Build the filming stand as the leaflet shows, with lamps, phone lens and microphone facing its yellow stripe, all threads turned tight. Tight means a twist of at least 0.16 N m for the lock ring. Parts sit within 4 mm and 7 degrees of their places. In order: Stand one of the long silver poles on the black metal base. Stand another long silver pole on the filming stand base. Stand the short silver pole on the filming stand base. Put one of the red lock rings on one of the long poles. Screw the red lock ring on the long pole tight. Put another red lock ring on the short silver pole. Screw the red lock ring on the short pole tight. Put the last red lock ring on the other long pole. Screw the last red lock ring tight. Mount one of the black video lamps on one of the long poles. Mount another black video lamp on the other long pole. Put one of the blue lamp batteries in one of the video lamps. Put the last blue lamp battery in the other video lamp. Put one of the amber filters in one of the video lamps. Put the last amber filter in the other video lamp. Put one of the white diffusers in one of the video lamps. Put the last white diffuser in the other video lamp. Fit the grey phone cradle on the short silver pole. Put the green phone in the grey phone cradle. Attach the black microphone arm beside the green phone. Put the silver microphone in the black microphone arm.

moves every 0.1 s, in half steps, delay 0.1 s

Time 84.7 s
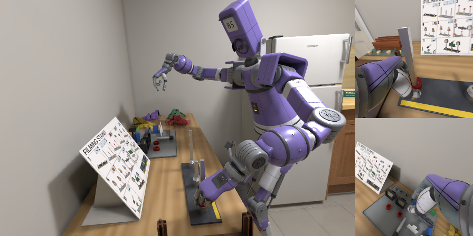C514 R472528559506597475403500474011t515528624i515565625m506543574r490541565e542511626 L516605388480590538589500546021t515478624i515428625m507456565r490458558e618552403

L495500497500568500500t500493499i501507499
L494500499500564500500t500498500i500502500m500500501r500500499
L493500501500560500500t500501500i500499500r500500501
L495500502500552500500t499502500i500498500
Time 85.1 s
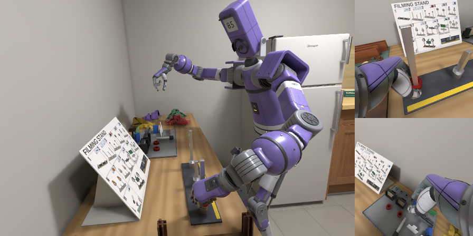C514 R472528559506597475403500474011t515528624i515565625m506543574r490541565e542511626 L515605387499590544600500501022t516479625i515428625m507456565r490458557e601554406

L499500502498516499500t499502500i500497500
L503500499498474499500t499502500i500497500
L508500497498450499500t500501500
L507498499500440500500m500500502r500501501e602506483
